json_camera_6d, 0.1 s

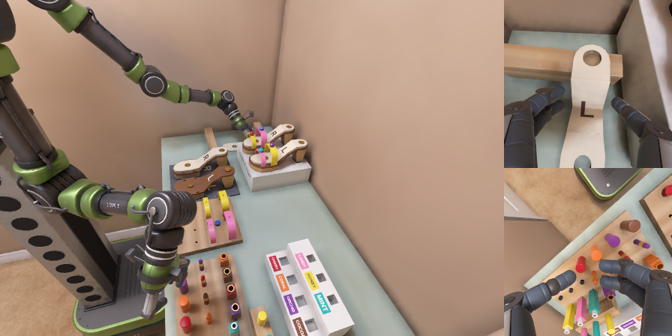R -192 293 556, -6 76 65, 32 -60 73, 28, tips 0 -24 129, 12 22 130, -12 22 131. L 0 -161 1253, 53 56 64, 22 64 -74, 66, tips 0 42 146, 12 -40 147, -12 -41 146. Base. Camera 1539, 5 -76 -64
{"right": {"position": [-0.192, 0.293, 0.556], "rotation": [-0.946, -0.248, 0.211, 0.320, -0.599, 0.734], "gripper": 0.028, "thumb": [0.000, -0.024, 0.129], "index": [0.012, 0.022, 0.130], "middle": [-0.012, 0.022, 0.131]}, "left": {"position": [0.000, -0.161, 1.253], "rotation": [0.823, -0.526, -0.214, 0.215, 0.638, -0.739], "gripper": 0.066, "thumb": [0.000, 0.042, 0.146], "index": [0.012, -0.040, 0.147], "middle": [-0.012, -0.041, 0.146]}, "base": [0.000, 0.000, 0.000]}

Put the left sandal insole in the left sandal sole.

{"right": {"position": [-0.192, 0.293, 0.556], "rotation": [-0.946, -0.248, 0.211, 0.320, -0.599, 0.733], "gripper": 0.028, "thumb": [0.000, -0.024, 0.129], "index": [0.012, 0.022, 0.130], "middle": [-0.012, 0.022, 0.131]}, "left": {"position": [0.003, -0.156, 1.258], "rotation": [0.824, -0.525, -0.214, 0.215, 0.640, -0.738], "gripper": 0.066, "thumb": [0.000, 0.043, 0.146], "index": [0.012, -0.041, 0.147], "middle": [-0.012, -0.041, 0.146]}, "base": [0.000, 0.000, 0.000]}
